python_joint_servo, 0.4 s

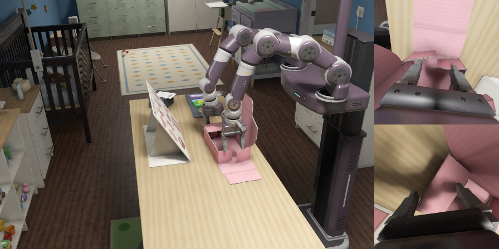R joints -12 70 -5 84 0 44 -35, 481 -104 85, -21 -5 -98, -72 69 12, 94. L joints -10 53 15 93 1 20 -80, 458 119 82, -2 0 -100, 100 1 -2, 69. Torso joints 846. Base. Camera 874 1510 961, -13 -88 -47, -98 17 -4
right.servo_j([-0.202, 1.220, -0.093, 1.469, -0.006, 0.766, -0.611])
right.gripper.move(0.094)
left.servo_j([-0.172, 0.919, 0.263, 1.623, 0.009, 0.355, -1.400])
left.gripper.move(0.069)
torso.move(0.846)
base.move(0.000, 0.000, 0.000)

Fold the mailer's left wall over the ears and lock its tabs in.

right.servo_j([-0.221, 1.247, -0.105, 1.423, -0.006, 0.824, -0.645])
left.servo_j([-0.169, 0.944, 0.257, 1.598, 0.020, 0.373, -1.418])
left.gripper.move(0.070)
